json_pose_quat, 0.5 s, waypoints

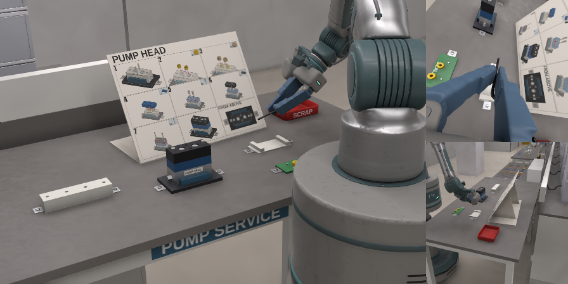R 573 -15 113, -2 73 -68, 98 13 11, 4. Base. Camera -852 577 675, 88 -26 -39, -30 -95 -3
{"arm": {"position": [0.573, -0.015, 0.113], "rotation": [0.265, -0.586, -0.704, -0.302], "gripper": 0.004}, "base": [0.000, 0.000, 0.000]}

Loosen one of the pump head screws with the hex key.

{"arm": {"position": [0.546, 0.036, 0.160], "rotation": [0.160, -0.680, -0.695, -0.168], "gripper": 0.000}}
